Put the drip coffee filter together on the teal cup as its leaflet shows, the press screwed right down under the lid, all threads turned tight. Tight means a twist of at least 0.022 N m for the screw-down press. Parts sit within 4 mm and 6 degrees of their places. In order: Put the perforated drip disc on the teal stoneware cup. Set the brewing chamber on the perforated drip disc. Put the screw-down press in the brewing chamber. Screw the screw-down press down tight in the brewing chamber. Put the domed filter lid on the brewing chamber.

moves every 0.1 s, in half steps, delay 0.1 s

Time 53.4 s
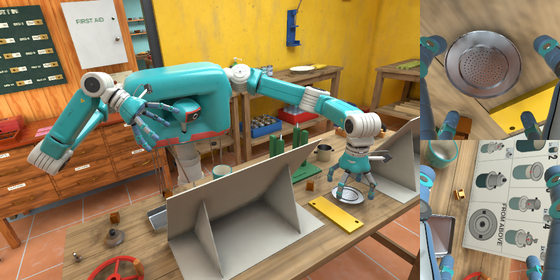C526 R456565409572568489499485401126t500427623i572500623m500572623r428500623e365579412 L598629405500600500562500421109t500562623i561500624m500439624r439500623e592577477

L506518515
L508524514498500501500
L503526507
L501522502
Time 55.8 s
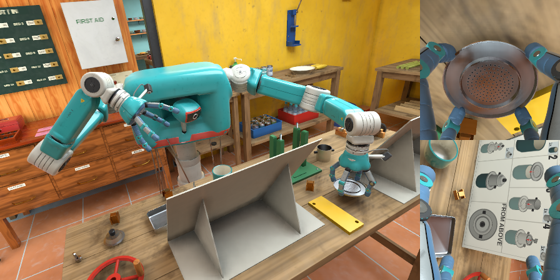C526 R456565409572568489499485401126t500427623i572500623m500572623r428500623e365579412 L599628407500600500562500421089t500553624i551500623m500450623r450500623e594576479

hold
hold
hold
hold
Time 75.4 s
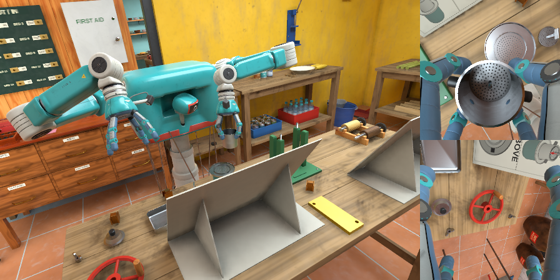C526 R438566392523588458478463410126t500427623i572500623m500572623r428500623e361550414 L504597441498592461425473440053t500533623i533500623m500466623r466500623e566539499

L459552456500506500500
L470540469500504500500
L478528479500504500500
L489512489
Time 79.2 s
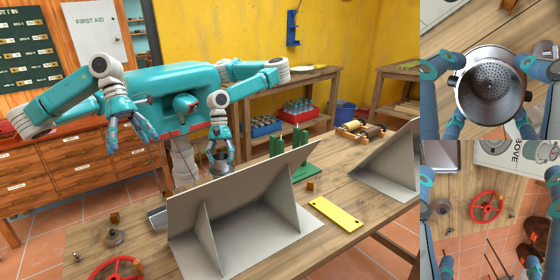C526 R438566392523588459478463410126t500427623i572500623m500572623r428500623e361550414 L498611433496592461422473443066t500540623i540500623m500460623r460500623e560549492

L499478503
L499460503
L500440504
L501436508
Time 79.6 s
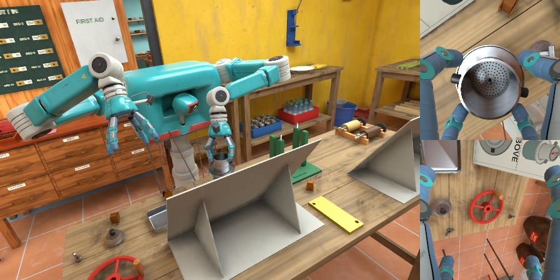C526 R438566392523588459478463410126t500427623i572500623m500572623r428500623e361550414 L498606434496592461422473443075t500545623i544500623m500456623r456500623e560545492

L501446508i501500500
L499464507
L500482504
hold
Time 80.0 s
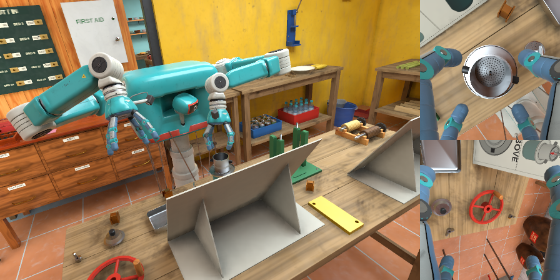C526 R438566392523588459478463410126t500427623i572500623m500572623r428500623e361550414 L498596435496592461423472443076t500545623i545500623m500455623r455500623e560540494

hold
hold
L485494521506498500500t500492500i492500500m500508500r508500500
L467490541511496500500t500488500i488500500m500512500r512500500
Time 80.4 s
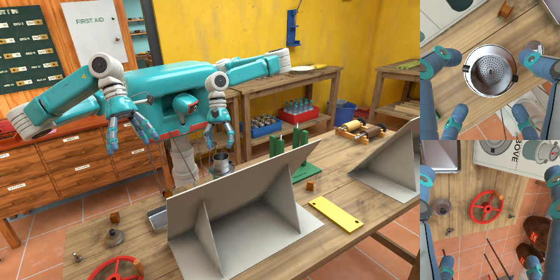C526 R438566392523588459478463410126t500427623i572500623m500572623r428500623e361550414 L498596435496592462423473443075t500545623i545500623m500456623r456500623e560540493

L444486555514496498500t500488500i488500500m500512500r512500500
L427488555517496500500t500488500i488500500m500512500r512500500
L414496533519494499500t500489500i488500500m500512500r512500500
L407508505519494499500t500497500i494500499m500505499r505500499
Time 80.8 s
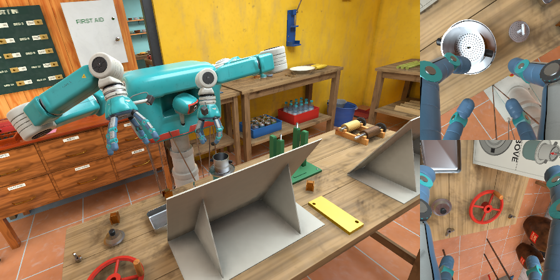C526 R438566392523588459478463410126t500427623i572500623m500572623r428500623e361550414 L485594446497596472425480438046t500529623i531500623m500469623r469500623e550537487

L419530476519494499500t500498500i497500500m500502500r502500500
L442552457520494501500t500498499i497500499m500503499r503500499
L470570447520494501500t500493498i491500497m500509497r509500497
L492576447517494500500t500499500i499500500m500501500r501500500
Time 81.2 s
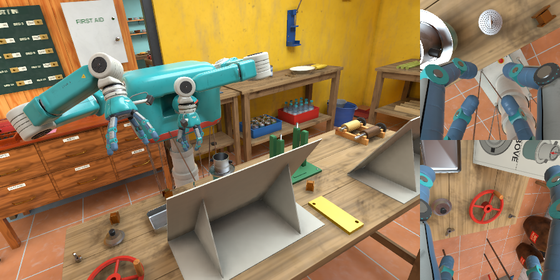C526 R438566392523588458478463410126t500427623i572500623m500572623r428500623e361550414 L470603440499599486428490432037t500525622i525500623m500475622r475500622e533544478

L502572452515494500500t500497499i494500498m500505498r505500498
L505562459513494499500t500502502i503500502m500498502r498500502
L505548470510496498500t500498500i497500500m500503500r503500500
L505532481506498500500t500494498i491500497m500509497r509500497
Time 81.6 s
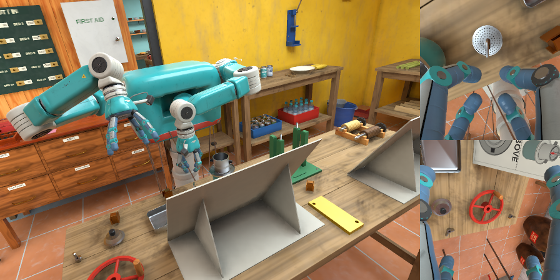C526 R438566392523588459478463410126t500427623i572500623m500572623r428500623e361550414 L471618430500600498431499428031t500523623i521500622m500478622r478500622e525554476

L503516490t500501500i502500501m500498501r498500501
Lt500503501
hold
hold
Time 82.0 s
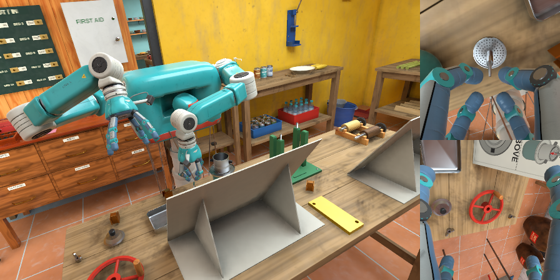C526 R438566392523588459478463410126t500427623i572500623m500572623r428500623e361550414 L471622428500600500431500428031t500523623i522500623m500478623r478500623e524556475

L501506491500498500500
L502518484500496500500
L500522489
L499520498
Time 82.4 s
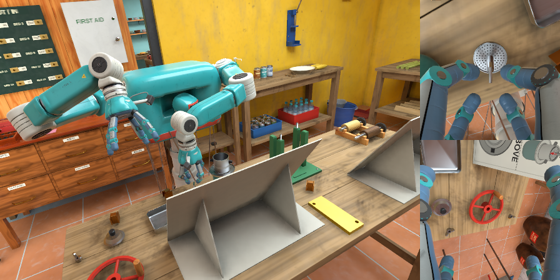C526 R438566392523588459478463410126t500427623i572500623m500572623r428500623e361550414 L472624426500600500432500426033t500523623i523500623m500476623r476500623e522558475

L498518501
L498512501
L498504501
L501500502
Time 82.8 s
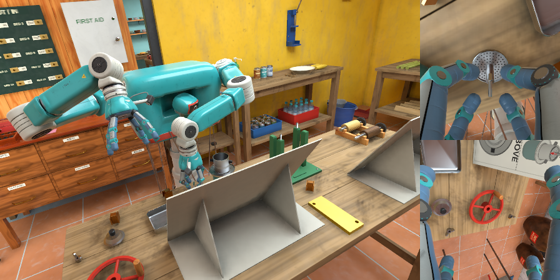C526 R438566392523588459478463410126t500427623i572500623m500572623r428500623e361550414 L472628426500600500432500426034t500524623i523500623m500476623r476500623e521560475

hold
Lt500495500i495500500m500505500r505500500
hold
Lt500495500i494500500m500505500r505500500
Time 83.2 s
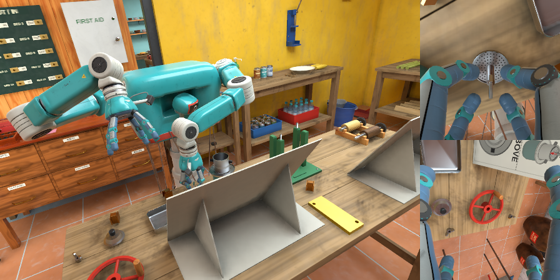C526 R438566392523588459478463410126t500427623i572500623m500572623r428500623e361550414 L472628426500600500432500426029t500521623i522500623m500478623r478500623e522560475

Lt500495500i494500500m500505500r505500500
Lt500495500i494500500m500505500r505500500
Lt500495500i494500500m500505500r505500500
Lt500495500i494500500m500506500r505500500
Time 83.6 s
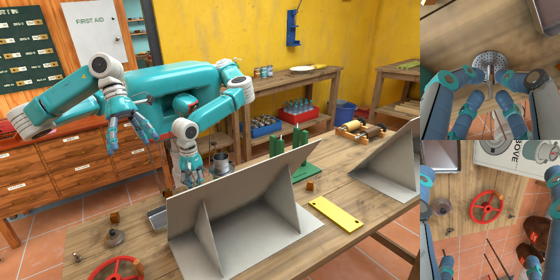C526 R438566392523588459478463410126t500427623i572500623m500572623r428500623e361550414 L472628426500600500432500426018t500515623i515500624m500484623r484500623e522560475

Lt500495500i494500500m500506500r505500500
Lt500495500i494500499m500506500r506500500
Lt500498500i497500499m500506500r506500500
Lm500503499r503500499
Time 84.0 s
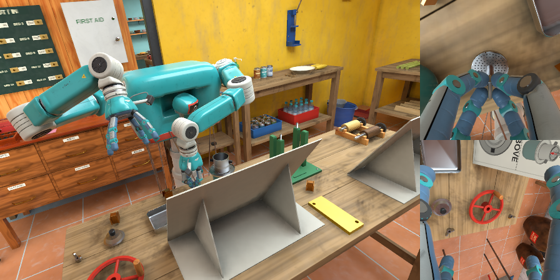C526 R438566392523588459478463410126t500427623i572500623m500572623r428500623e361550414 L472628426500600500432500426008t500510624i510500624m500489624r489500624e522560475

Lt500494497i490500495m500509495r508500495
Lt500489493i482500490m500516490r515500490
Lt500485491i478500486m500520487r519500487
L499492503t500487492
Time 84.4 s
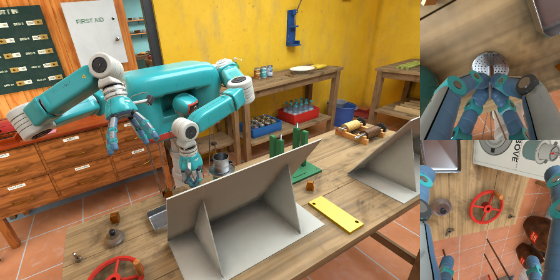C526 R438566392523588459478463410126t500427623i572500623m500572623r428500623e361550414 L472628426500600500432500426004t500509623i508500623m500491623r491500623e522560475

L499486503i480500487r518500489
L498474501m500518488
L498464501r517500489
L500458500
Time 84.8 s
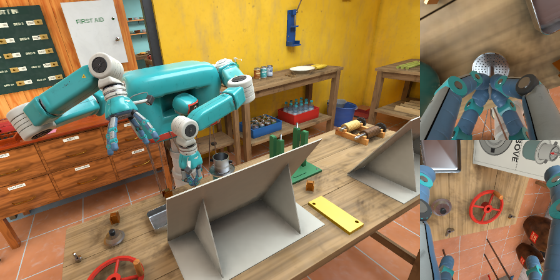C526 R438566392523588459478463410126t500427623i572500623m500572623r428500623e361550414 L472625426500600500432500426003t500509623i508500623m500492623r491500622e522557475

L501462502
L499470503
hold
hold
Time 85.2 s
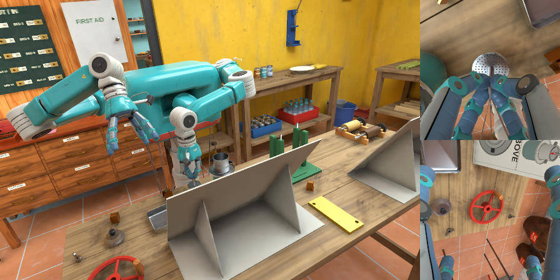C526 R438566392523588459478463410126t500427623i572500623m500572623r428500623e361550414 L472618426500600500432500426003t500509623i508500623m500492623r491500622e523554475

hold
L503484501500482500500
L505468502500462500500
L508452503500444500500
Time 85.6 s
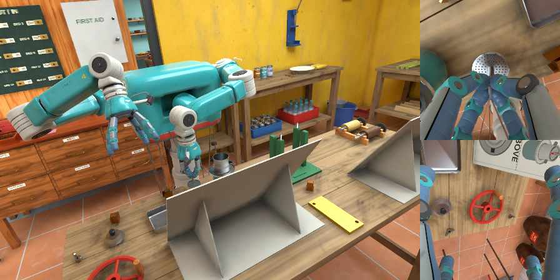C526 R438566392523588459478463410126t500427623i572500623m500572623r428500623e361550414 L472616426500600500439500421003t500509623i508500623m500492623r491500622e524553475

L508444503499432498500
L509442505501426497500
L509442505502426499500
L510442504500426500500
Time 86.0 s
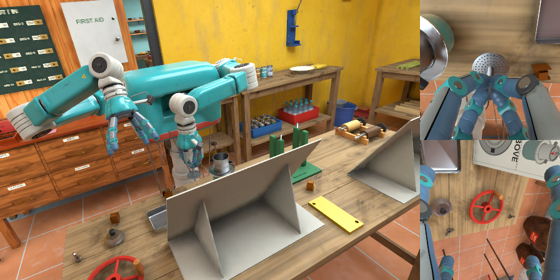C526 R438566392523588459478463410126t500427623i572500623m500572623r428500623e361550414 L474605426500600500485500401003t500509623i508500623m500492623r491500622e526545476

L513442506499424498500
L514442507501424497500
L516444507502426499500
L520444507500426500500
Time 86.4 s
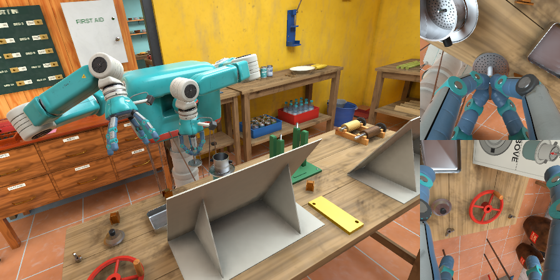C526 R438566392523588459478463410126t500427623i572500623m500572623r428500623e361550414 L477593427500600500539500408003t500509623i508500623m500492623r491500622e528538478

L523446508499426498500
L529450512499426498500
L535458512499426498500i480501487m501518488r517501489
L543478515502424499500i480501487m501518488r517501489
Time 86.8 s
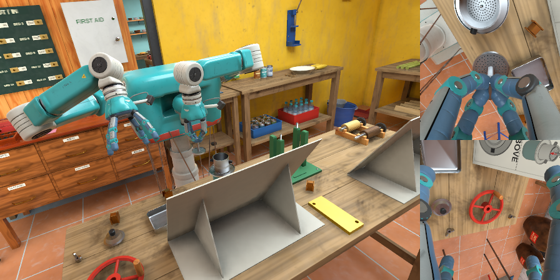C526 R438566392523588459478463410126t500427623i572500623m500572623r428500623e361550414 L482583429500600500582500442003t500509623i508500623m500492623r491500622e533530481

L547496515502424499500i480501487m501518488r517501489
L546516514500426500500i480501487m501518488r517501489
L542530513499426498500i480501487m501518488r517501490
L533534513499432498500i480501487m501518488r517501490
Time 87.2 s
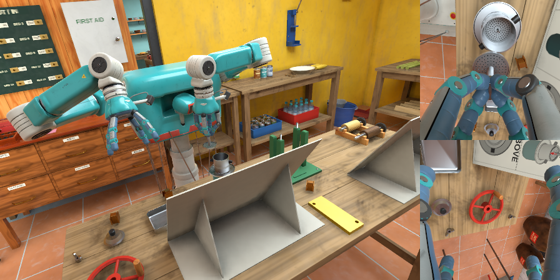C526 R438566392523588459478463410126t500427623i572500623m500572623r428500623e361550414 L492584432500600500600500494003t500509623i508500623m500492623r491500622e542529485

L525530509500442500500i480501487m501518488r517501490
L518524508500456500500i480502487m501518488r517502489
L513516506500470500500i480502487m501518488r517502489
L506506504500484500500i480502487m501518488r517502489
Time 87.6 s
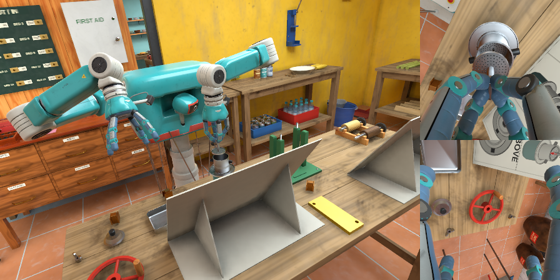C526 R438566392523588459478463410126t500427623i572500623m500572623r428500623e361550414 L498590433500600500595500532003t500509623i508500623m500492623r491500622e546530486

L501500502i480502487m501518488r517502490
Li480502487m501518488r517502490
Li480502487m501518488r517502490
Li480502487m501518488r517502489
L498502501i480502487m501518488r517502489
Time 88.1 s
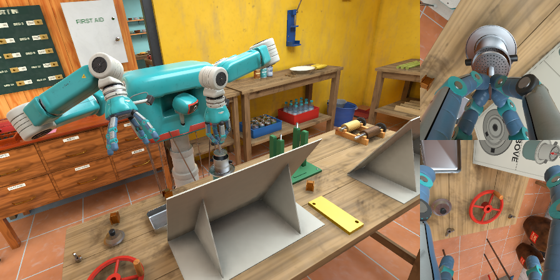C526 R438566392523588459478463410126t500427623i572500623m500572623r428500623e361550414 L498591434500600500593500537003t500509623i508500623m500492623r491500623e546531487

L497506499499500498500i480502487m501518488r517502489
L500508500i480502487m501518488r517502490
L498508501i480502487m501518488r517502490
L499508503i480502487m501518488r517502490
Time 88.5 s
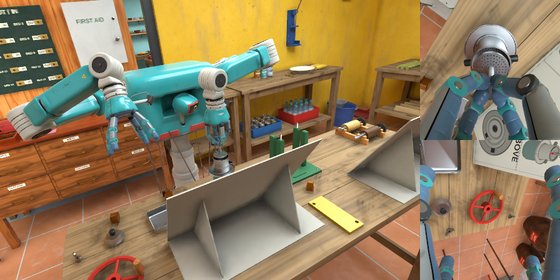C526 R438566392523588459478463410126t500427623i572500623m500572623r428500623e361550414 L498593433500600500593500537003t500509623i508500623m500492623r491500622e546531486

L499510503i480502487m501518488r517502490
L501510502i480502487m501518488r517502490
L500508500i480502487m501518488r517502490
L498508501i480502487m502518488r517502490
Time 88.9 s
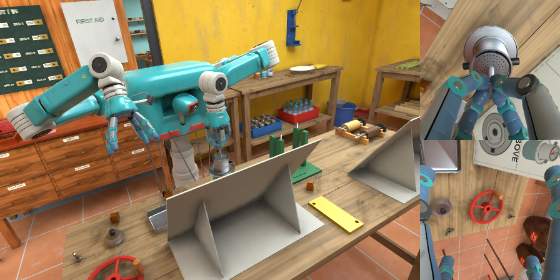C526 R438566392523588459478463410126t500427623i572500623m500572623r428500623e361550414 L498596433500600500593500537003t500509623i508500623m500492623r491500623e546533486

L498508501i480502487m502518488r517502490
L499508503i480502487m502518488r517502490
L499508503i480502487m502518488r517502489
L499510503i480502487m502518488r517502490
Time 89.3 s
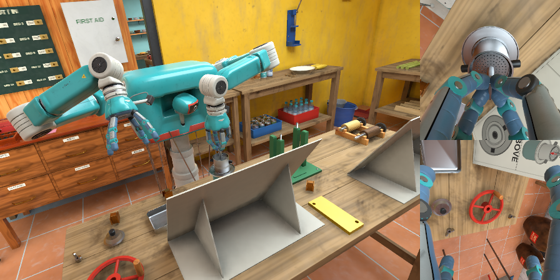C526 R438566392523588459478463410126t500427623i572500623m500572623r428500623e361550414 L498598433500600500593500537003t500509623i508500623m500492623r491500623e546534485

L498508501i480502487m502518488r517502490
L500508500t500487492i480502487m502518488r517503490
L501508502i480502487m502518488r517503490
L501510502i480503487m502518488r517503490
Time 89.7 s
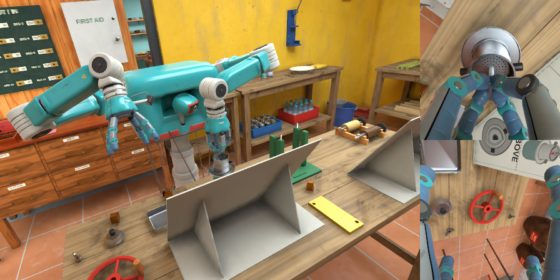C526 R438566392523588459478463410126t500427623i572500623m500572623r428500623e361550414 L498601433500600500593500537003t500509623i508500623m500492623r491500623e546535485

L498508501i480503487m502518488r517503490
L498508501i480503487m502518488r517503490
L501508502i480503487m502518488r517503490
L501506502i480503487m502518488r517503490
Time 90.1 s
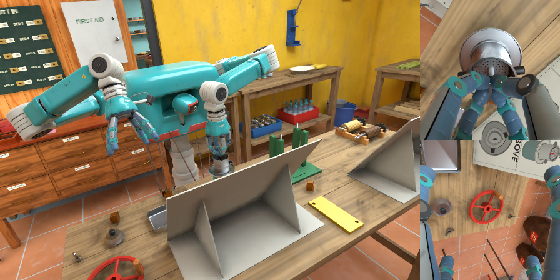C526 R438566392523588459478463410126t500427623i572500623m500572623r428500623e361550414 L498603433500600500593500537003t500509623i508500623m500492623r491500623e546537485

L499504503i480503487m502518488r516503490
L499504503i480503487m502518488r516503490
L499504503i480503487m502518488r516503489
L499496503i480503487m502517489r516503490
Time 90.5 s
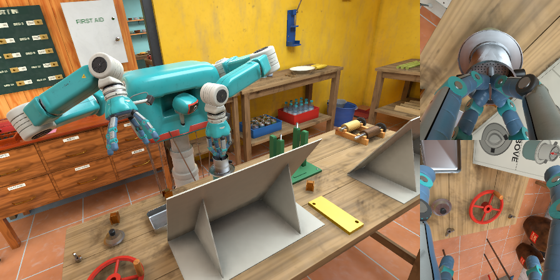C526 R438566392523588459478463410126t500427623i572500623m500572623r428500623e361550414 L498604433500600500593500537003t500509622i508500623m500492623r491500622e546537485

Li481503487m502517489r516503490
Li481503487m502517488r516503490
Li480503487m502517488r516503490
Li481503487m502517488r516503490
Li481503487m502517489r516503490
